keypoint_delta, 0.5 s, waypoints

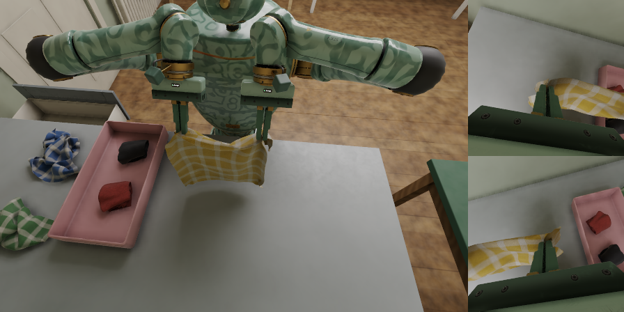R -133 428 335, -6 85 -52, -99 -1 11, 2. L 63 427 315, -6 85 -52, -99 0 10, 4. Base. Camera 764, -1 86 51, 100 1 0

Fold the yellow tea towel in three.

R500497501495499498504499497 L499497500505500498496499499 B500500500
